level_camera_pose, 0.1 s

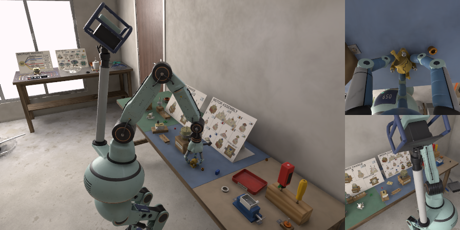R 137 841 1114, -3 100 4, -24 3 -97, 41, tips 0 -28 146, 24 14 146, -26 15 146. Base. Camera 865, 0 43 90, 100 -1 0
R534710528497600504476503403041t500500500i500500500m500500500 B500500500

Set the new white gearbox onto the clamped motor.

R534710528497600504476503403044t500498501i502501501m500501501
